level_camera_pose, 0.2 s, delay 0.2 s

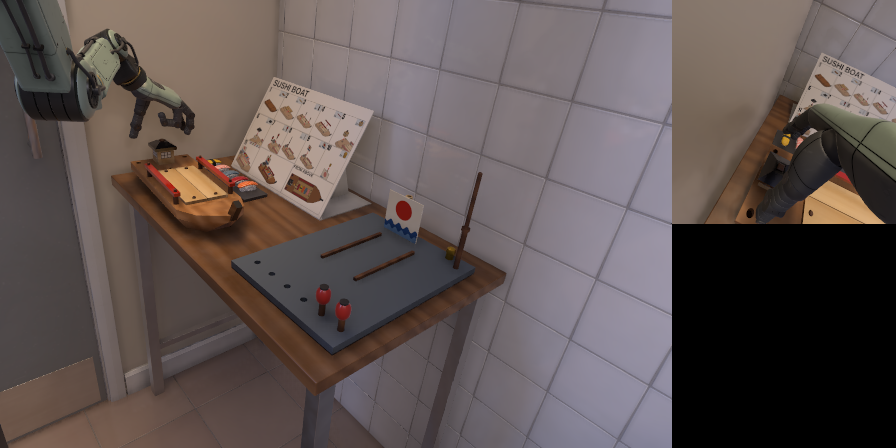R -436 394 1215, -13 97 20, 79 -2 61, 115, tips 20 -13 147, 30 124 150, 8 125 150, -13 48 79. Base. Camera 1372, 5 46 89, 100 -10 0
R391599554487597520579498561115t500500500i500500500m500500500r500500500 B500500500

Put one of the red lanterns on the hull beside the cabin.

R399598547487597519577498564096t500512501i501489500m500486500
